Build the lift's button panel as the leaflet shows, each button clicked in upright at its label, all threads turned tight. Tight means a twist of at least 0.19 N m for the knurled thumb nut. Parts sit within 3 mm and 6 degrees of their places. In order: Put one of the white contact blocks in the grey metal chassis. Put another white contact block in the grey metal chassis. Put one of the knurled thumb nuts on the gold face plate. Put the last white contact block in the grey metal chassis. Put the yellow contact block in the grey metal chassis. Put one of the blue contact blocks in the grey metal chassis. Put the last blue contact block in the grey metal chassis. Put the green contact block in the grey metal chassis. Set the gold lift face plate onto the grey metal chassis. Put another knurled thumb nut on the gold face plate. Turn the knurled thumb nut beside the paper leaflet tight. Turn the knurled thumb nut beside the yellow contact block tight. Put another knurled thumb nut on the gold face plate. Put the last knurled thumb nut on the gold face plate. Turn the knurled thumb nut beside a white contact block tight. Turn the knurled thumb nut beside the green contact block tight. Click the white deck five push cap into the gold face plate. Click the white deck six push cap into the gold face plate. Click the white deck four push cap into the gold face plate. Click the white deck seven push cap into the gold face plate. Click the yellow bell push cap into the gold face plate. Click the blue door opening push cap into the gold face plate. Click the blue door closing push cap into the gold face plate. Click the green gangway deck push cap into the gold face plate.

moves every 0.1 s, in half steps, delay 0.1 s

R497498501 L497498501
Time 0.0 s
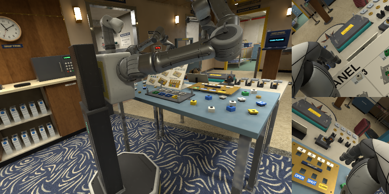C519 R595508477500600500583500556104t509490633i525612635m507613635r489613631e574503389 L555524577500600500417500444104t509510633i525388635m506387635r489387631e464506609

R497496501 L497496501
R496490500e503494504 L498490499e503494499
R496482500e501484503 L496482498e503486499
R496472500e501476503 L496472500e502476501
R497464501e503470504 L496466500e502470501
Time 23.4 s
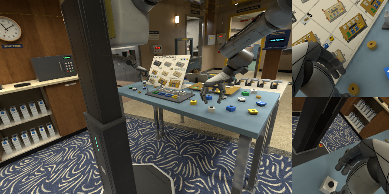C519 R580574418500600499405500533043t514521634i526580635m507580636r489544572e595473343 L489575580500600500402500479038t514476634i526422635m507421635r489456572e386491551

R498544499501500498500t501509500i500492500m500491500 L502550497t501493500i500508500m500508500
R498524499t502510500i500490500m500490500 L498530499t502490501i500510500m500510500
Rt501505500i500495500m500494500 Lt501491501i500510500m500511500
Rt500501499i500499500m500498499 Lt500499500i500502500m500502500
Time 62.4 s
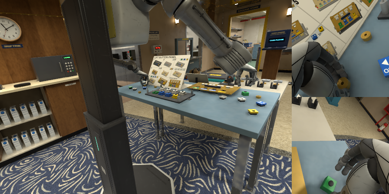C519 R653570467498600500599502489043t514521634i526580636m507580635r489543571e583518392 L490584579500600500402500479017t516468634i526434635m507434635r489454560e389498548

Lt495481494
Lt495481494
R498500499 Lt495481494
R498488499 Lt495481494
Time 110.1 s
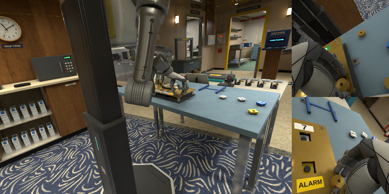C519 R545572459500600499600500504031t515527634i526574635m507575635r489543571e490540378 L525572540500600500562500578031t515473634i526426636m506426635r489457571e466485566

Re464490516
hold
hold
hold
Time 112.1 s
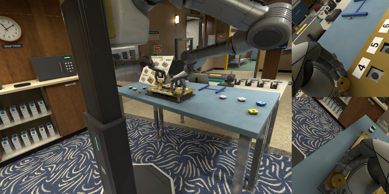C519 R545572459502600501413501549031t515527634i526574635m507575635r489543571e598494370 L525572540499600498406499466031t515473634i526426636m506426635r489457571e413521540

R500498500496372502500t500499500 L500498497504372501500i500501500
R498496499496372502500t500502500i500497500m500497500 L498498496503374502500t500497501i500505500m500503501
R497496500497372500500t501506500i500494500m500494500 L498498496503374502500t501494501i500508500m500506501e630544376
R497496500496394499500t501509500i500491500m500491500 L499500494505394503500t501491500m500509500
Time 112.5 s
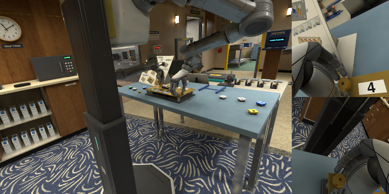C519 R546572459501600502407501463029t515528634i526573635m507573635r489543571e607483401 L525571540501600498467498406027t515472634i526429636m506427636r489457571e428540508

R497496500496428499500t502510500i500495500m500491500 L499498494505426503500t501494500i500506500m500506500
R496498499497478500500t501504501i500495500m500501500 L498498499503476502500t500499499i500501499m500506499
R497498498498528499500t500504499i499496499m499496498 L497498500502528501500t501491497i499505498m500504498r500500499
R495500497498572499500t501516494i498491497m499490495r500500497 L497500500500572500500t502478493i498510496m500509495r500500497e425492564
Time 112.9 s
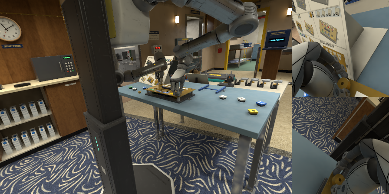C519 R546572459500600500427500432019t516533635i526567636m507570636r489543571e605482417 L526571540500600500505500400019t515469635i526434636m506434636r489457571e444543495

R495500497501602498500t503528488i497487495m499484493 L498498499500604500500t504467487i497515495m500513493
R496498499503620500500t503527489r500500497 L497498500500622500500t504466487i497516495m499515493r500500497e387458621
R497498500502626501500t503530487i498487495m499485493r500500497 L498498499498628499500t504467486r500500497
R497498500502626501500t503529488r500500497 L498496499498628499500t504467487i497515494r500500497e412412654
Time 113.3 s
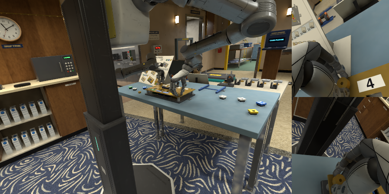C519 R545572459501600500400501497015t516535634i526565635m507568635r489543568e607484397 L526572540499600500437500422015t516466634i526435635m506434635r489457568e426539511

R496498502504626501500t503529488r500500497e442566343 L498496499498626499500t503468487r500500497
R496498502504626501500t502529488r500501497 L498498499497628498500t503468487r500499497
R499496502504626501500t503529488m500485494r500501497e362624350 L500498497496628499500t503468487r500499497
R499496502504624498500t503529487r500501497 L497496498496624499500t503468487r500499497
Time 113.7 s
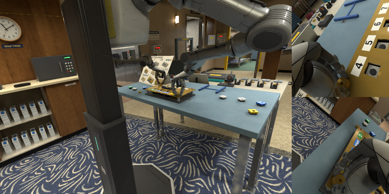C519 R545572459499600498443501582015t516534634i526564635m506567635r489544563e589503360 L526572540499600501401499513015t516466634i526435635m505435635r489456563e415510552

R500496503505620496500t502530487r500501498 L496496499496616499500t503468487m501513494r500499498e580356619
R500496503503618495500t502530488 L497498500497614500500t503468487
R502496501502616497500t502530488r500502499 L497496500497612500500t503469487r500498499
R503496500502618497500t502530488 L497496498497616500500t503469487i496516494
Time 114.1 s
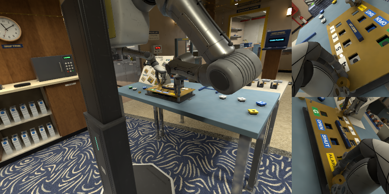C519 R545572459499600500512500599015t516534634i526564635m506567635r489545561e559522348 L525572540500600501434499575015t516465634i527434635m506434635r489455561e427490568

R503496500501622496500t502530487e277578557 L497496498496620502500t502470487i496517494m500515493
R503496500498626496500t501520493i498492497m500491496 L495496497499626502500t501480493i498511497m500510496
R504498498497626498500t500505499i499498500m500498500e357540607 L495496497500626503500t500495499i500503499m500503499
R502496497500616497500t500501500i500501500m500501500r500499500e424526606 L495496497500616503500t500501500i500499500m499500500r500501500
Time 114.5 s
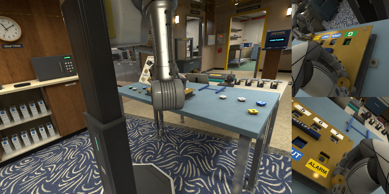C519 R545572460499600500583501555016t516533634i526564635m507567635r489547560e514538357 L526572540501600500513500599016t516466634i527435636m506434635r489453560e450486570

R502496497500584497500t500500499i500501500 L497496498502586504500m500499500
R500498497500542497500i500501500m500501500 L498496499503544502500i500498500
R495498497498490499500t500502499i500501500m500502500e516500494 L500498497502490501500t500499500i500498500m501500500
R495498497498446499500t500499500i500504500m500504500 L501498498502444501500t500502499i500496500m500497499
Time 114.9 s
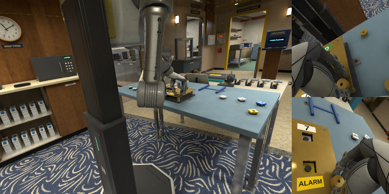C519 R545572459501600501600499509021t515530634i527566635m506568635r489546560e501542373 L525571540500600500558500581020t515469634i527433635m506432636r489454561e465485567

R500500497500406500500t499496500i500508500m500506500r500499504e603482411 L501498498500406500500t499505499i500493500m500493499r500501504
R500500497500384500500i499507500m500504500r500499506 L501498498500384500500m500493499r500501506
R500498497500374500500r500499507e689444407 L498500499500374500500t500503500i499497500m500496500r500501506
R500496497499374502500r500499506 L498498499501374498500i499499500m501500500r500501506
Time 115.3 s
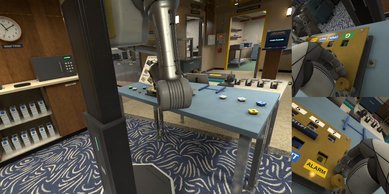C519 R545572459501600500573499569030t515527634i526574635m506574635r489545565e519538358 L525572540499600500495500600032t515473634i527426635m506424635r489455565e452486570

R501498496500378503500t500500501r500499504 L498498499501378498500m500502500
R500498497500382503500r500499503 L500498497501382496500r500500503e383548468
R500496497500382503500 L499498494499384494500t500499500
R500496497499384504500 L497496493499386494500r500500501e397616410
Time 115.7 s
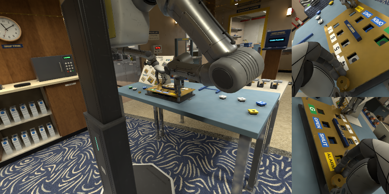C519 R545572459502600500496500600031t515527634i526574635m506574635r489543571e561521349 L525572540497600500422498563031t515474634i526426635m506426635r489456571e429490568

R500498497499384504500 L499496494501386496500
R502498497498386503500 L500498497502382497500
R504496498498386503500 L500496500505382496500
R504498498498382503500e596368682 L498498499504378498500
